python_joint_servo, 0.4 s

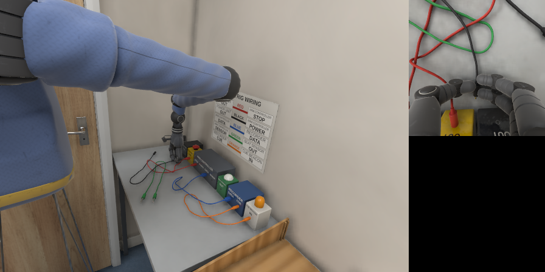R joints 81 -4 -109 75 -70 -4 97, 716 227 8, 0 0 -100, 29 96 0, 2, tips 0 -14 159, 15 9 161, -15 12 160. Torso joints 827. Base. Camera 103 -672 612, 62 69 -37, 76 -64 9
arm.servo_j([1.417, -0.067, -1.899, 1.313, -1.228, -0.073, 1.689])
arm.gripper.move(0.002)
arm.move_thumb(0.000, -0.014, 0.159)
arm.move_index(0.015, 0.009, 0.161)
arm.move_middle(-0.015, 0.012, 0.160)
torso.move(0.827)
base.move(0.000, 0.000, 0.000)

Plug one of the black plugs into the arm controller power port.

arm.servo_j([1.482, 0.003, -1.869, 1.447, -1.264, -0.057, 1.727])
arm.gripper.move(0.000)
arm.move_thumb(0.000, 0.001, 0.149)
arm.move_index(0.015, -0.004, 0.152)
arm.move_middle(-0.015, -0.002, 0.153)
torso.move(0.826)
